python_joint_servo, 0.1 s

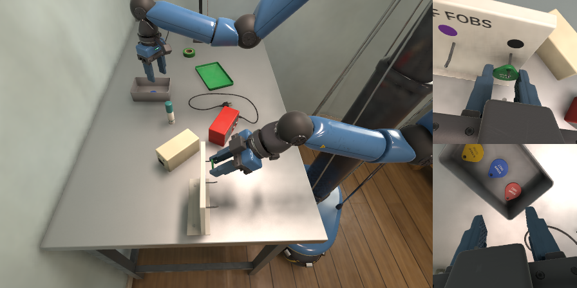R joints 34 34 72 0 -106 30, 535 -524 118, 0 0 -100, -90 -43 0, 52. L joints -31 6 100 -1 -58 2, 556 -70 115, 64 -37 -67, -49 -87 1, 30. Torso joints 757. Base. Camera 738 192 615, -35 -51 -79, -85 53 4
right.servo_j([0.596, 0.596, 1.249, 0.001, -1.847, 0.527])
right.gripper.move(0.052)
left.servo_j([-0.545, 0.103, 1.744, -0.015, -1.011, 0.038])
left.gripper.move(0.030)
torso.move(0.757)
base.move(0.000, 0.000, 0.000)

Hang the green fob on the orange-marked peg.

right.servo_j([0.596, 0.595, 1.251, 0.001, -1.848, 0.527])
left.servo_j([-0.539, 0.147, 1.761, 0.004, -1.197, 0.024])
left.gripper.move(0.020)
